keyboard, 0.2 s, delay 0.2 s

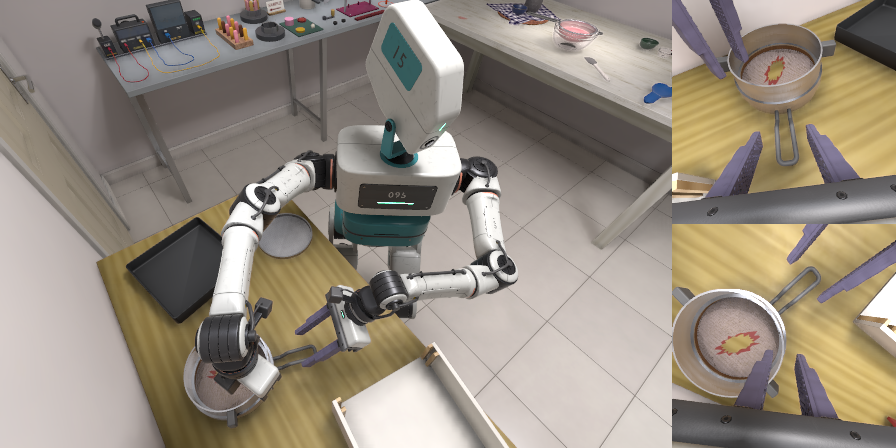R -145 730 168, 1 100 0, 84 -1 -54, 32. L -55 782 261, -66 73 -19, -27 0 96, 64. Base. Camera 1708, 2 78 62, 100 -2 0

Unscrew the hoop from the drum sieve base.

-
